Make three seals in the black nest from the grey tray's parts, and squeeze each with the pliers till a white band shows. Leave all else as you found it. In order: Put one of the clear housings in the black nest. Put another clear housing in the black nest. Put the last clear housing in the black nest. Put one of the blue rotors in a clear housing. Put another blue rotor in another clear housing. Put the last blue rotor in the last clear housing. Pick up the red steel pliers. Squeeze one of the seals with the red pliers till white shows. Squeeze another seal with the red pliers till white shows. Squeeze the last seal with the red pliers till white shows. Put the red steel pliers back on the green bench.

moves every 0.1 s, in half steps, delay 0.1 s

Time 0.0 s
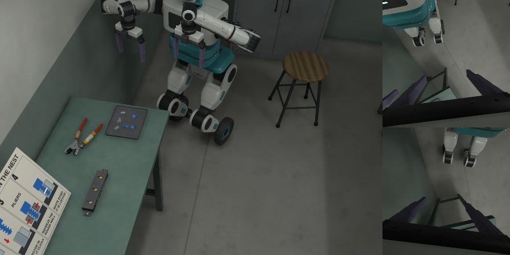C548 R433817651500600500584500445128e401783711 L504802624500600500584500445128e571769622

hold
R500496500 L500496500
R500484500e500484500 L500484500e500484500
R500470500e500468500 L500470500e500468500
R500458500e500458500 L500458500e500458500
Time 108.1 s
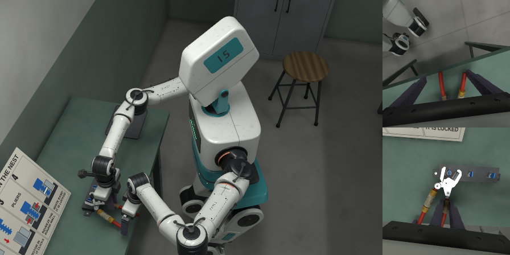C548 R432844454500600501527499596017e454771525 L452845442482598507465500406128e507763379

R521498486 L521500486
R529498486 L529498486
R531498488 L533498488
R526500491 L528500491
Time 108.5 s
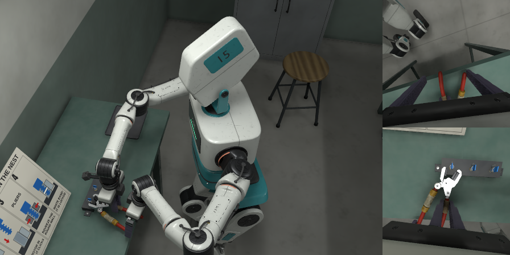C548 R436844452500600502527499596017e455770524 L456845440482598507465500406128e512764376

R520498494 L520500494
R513498495 L513500496
R507498495 L509500498
R505498497
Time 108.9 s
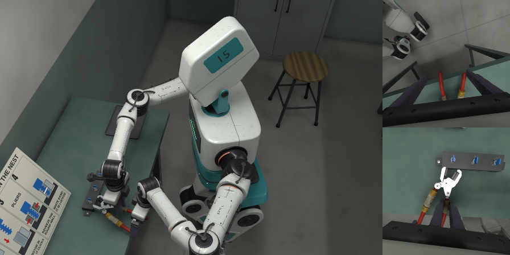C548 R440844450499600502527499596017e455770523 L460845438482598507465500406128e516765374

hold
R500498500
hold
R500498502 L501500504
R502498519 L504500521e484490509
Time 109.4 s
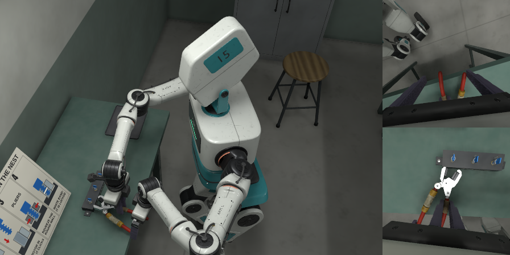C548 R441844450500600502527498596017e455770523 L461845438482598507465500406128e516765374

R506498540 L505502544
R509498559 L506502560
R507496565 L505500566
R494498552 L493500554
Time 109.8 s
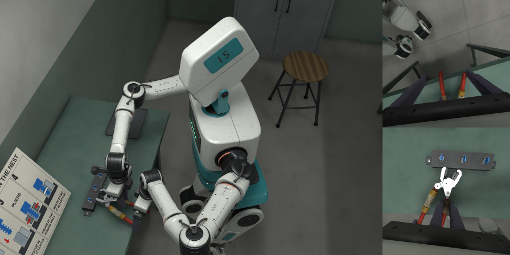C548 R442844460499600501527499596017e451768532 L462845448482598506465500406128e509763378

R476498536 L476500536
R471498523 L469500520
R473498515 L473500513
R480498508 L482500509
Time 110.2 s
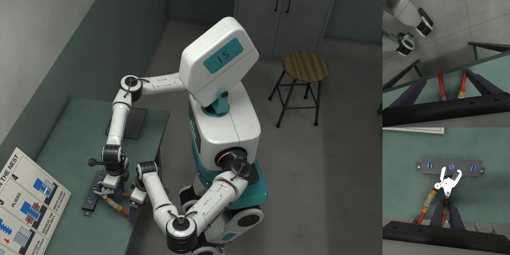C548 R438844467500600502527499596017e448768540 L457845455482598506465500406128e500762384

R487498504 L489500506
hold
L498500500
R500498500
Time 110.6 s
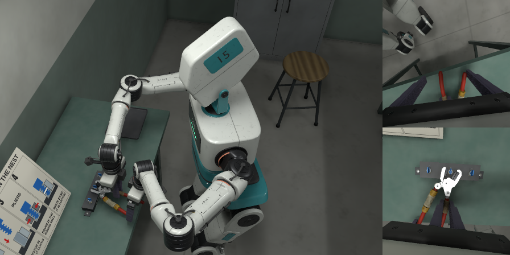C548 R435844468500600502527499596017e447768541 L455845456482598507465500406128e498762386

hold
L500500502
R498498502 L499500504
R497498504 L499500506
R497498504 L497500505
